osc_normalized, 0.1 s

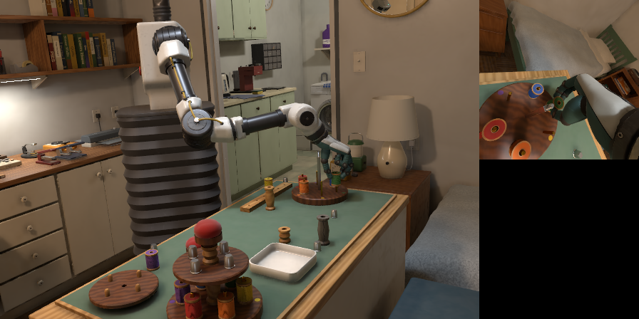R 487 -415 89, 1 2 -100, 100 3 1, 22, tips 15 29 124, 24 66 125, 6 64 126, -10 43 56, -22 41 51. Base. Camera 17 -1673 479, 13 96 -24, 99 -15 -7

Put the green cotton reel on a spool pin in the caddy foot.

[0.001, -0.004, -0.031, 0.000, 0.000, 0.000, 0.85, 0.000, -0.011, 0.003, 0.001, 0.006, 0.002, 0.000, 0.000, 0.000, 0.000, 0.000, 0.000, 0.000, 0.000, 0.000, 0.000, 0.000, 0.000]
